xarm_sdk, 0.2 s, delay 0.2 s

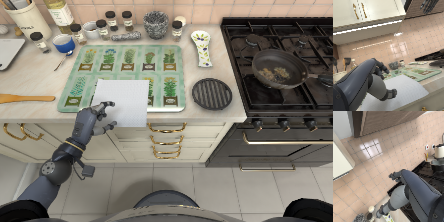R 591 -257 446, 78 44 -44, 56 -81 17, 96, tips 15 -12 123, 21 106 124, 4 106 125, -13 107 122, -28 104 102. L 412 181 63, 66 -50 -56, -65 0 -76, 33, tips 15 -12 124, 15 -78 125, 6 -43 74, -10 -40 66, -21 -39 60. Camera 120 1 547, 53 0 -85, 0 -100 0
right.set_servo_cartesian([591.0, -256.6, 446.4, 159.1, -62.0, 53.0])
right.set_gripper_position(850)
right.move_thumb(14.9, -12.0, 123.1)
right.move_index(21.1, 105.6, 124.2)
right.move_middle(3.9, 106.3, 125.3)
right.move_ring(-12.6, 106.7, 121.6)
right.move_little(-28.1, 104.4, 102.2)
left.set_servo_cartesian([411.6, 181.5, 63.0, -126.4, -18.7, -113.5])
left.set_gripper_position(296)
left.move_thumb(15.1, -12.4, 124.2)
left.move_index(15.1, -78.3, 125.0)
left.move_middle(6.2, -43.5, 73.5)
left.move_ring(-9.9, -40.1, 66.4)
left.move_little(-21.3, -39.1, 60.0)

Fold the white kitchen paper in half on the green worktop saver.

right.set_servo_cartesian([590.4, -257.8, 446.4, 159.1, -62.1, 53.0])
left.set_servo_cartesian([386.5, 182.1, 41.8, -117.1, -14.7, -116.6])
left.set_gripper_position(255)
left.move_thumb(15.2, -16.9, 124.4)
left.move_index(14.8, -76.4, 125.3)
left.move_middle(6.2, -43.6, 75.0)
left.move_ring(-9.9, -40.2, 67.0)
left.move_little(-21.5, -39.1, 59.2)
